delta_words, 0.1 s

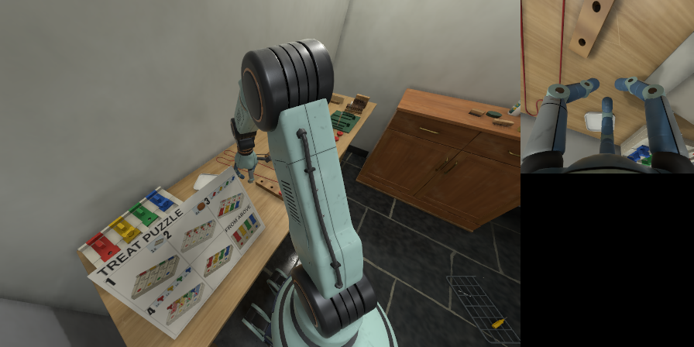R -55 561 523, 0 100 4, -59 3 -81, 28, tips 0 -22 146, 19 11 146, -19 11 146. Base. Camera 667, 0 72 70, 100 0 0

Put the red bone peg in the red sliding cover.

R right 63 down 8 away 1 tipnear 1 cw 1 open 1i500500500m500500500 B500500500
